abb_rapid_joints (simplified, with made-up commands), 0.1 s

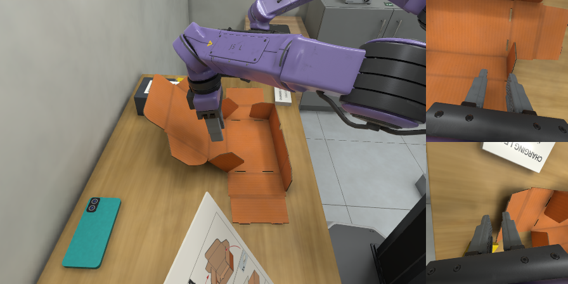R joints 109 67 53 91 -39 -71 -1, 522 -338 59, 6 40 -91, -53 79 31, 20. L joints 104 1 56 48 -16 -103 74, 585 35 123, -20 -1 -98, -7 100 0, 34. Torso joints 720. Base. Camera 514 539 566, 12 -72 -69, -99 -16 0
T_ROB_R: MoveAbsJ [108.6,66.8,52.6,90.9,-38.8,-70.9,-1.5], v10, fine, tool0;
T_ROB_R: g_MoveTo 20.4;
T_ROB_L: MoveAbsJ [104.1,0.6,56.1,47.9,-16.2,-102.7,73.5], v10, fine, tool0;
T_ROB_L: g_MoveTo 33.7;
Set_torso [720.3];
Set_base [0.0,0.0,0.0];

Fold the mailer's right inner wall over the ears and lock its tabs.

T_ROB_R: MoveAbsJ [107.0,66.2,49.9,86.3,-36.8,-65.1,7.9], v200, fine, tool0;
T_ROB_L: MoveAbsJ [104.0,0.6,56.1,47.8,-16.2,-102.8,73.5], v10, fine, tool0;
